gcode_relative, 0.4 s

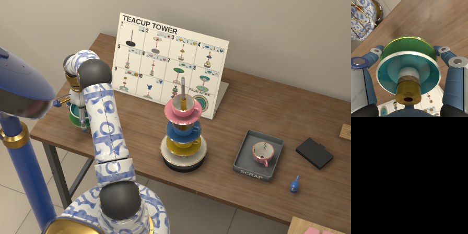R 488 348 73, 0 0 -100, 93 37 0, 108, tips 0 -65 147, 53 29 147, -53 30 147. Camera -632 -431 1686, 59 23 -78, 34 -94 -2

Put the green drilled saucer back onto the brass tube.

G91 G1 X6.7 Y-49.6 Z79.6 A0.3 B0.3 C14.9 S92.9
